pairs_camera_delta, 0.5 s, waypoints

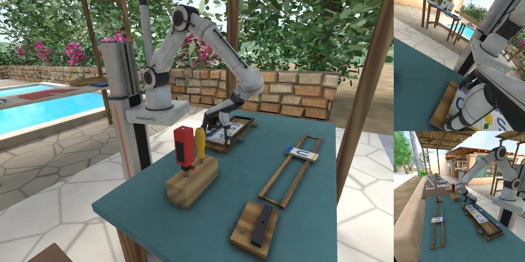R 82 34 875, -4 96 29, -82 -20 53, 75, tips 23 1 179, 22 131 181, 9 64 89, -14 61 80, -31 60 72. Base. Camera 419, -4 -92 -39

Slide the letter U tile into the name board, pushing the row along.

position x=+0 y=+0 z=+0 rotation rx=+0.0 ry=-0.1 rz=+0.0 grip=+19 thumb thumb_x=-1 thumb_y=-14 thumb_z=-3 index index_x=+0 index_y=+15 index_z=-3 middle middle_x=+0 middle_y=-2 middle_z=+13 ring ring_x=+0 ring_y=-5 ring_z=+7 little little_x=+1 little_y=-3 little_z=+9 | base forward=+0 left=+0 turn_left=+0.0
